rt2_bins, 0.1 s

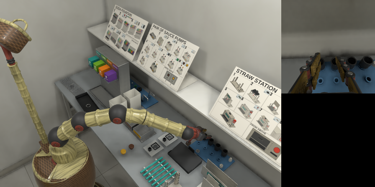R 833 -518 129, 78 -1 -63, -1 -100 -1, 41. Base. Camera -144 -1072 1398, 46 60 -65, 78 -62 -2

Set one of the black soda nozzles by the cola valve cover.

0 134 123 125 128 128 128 175 128 128 128
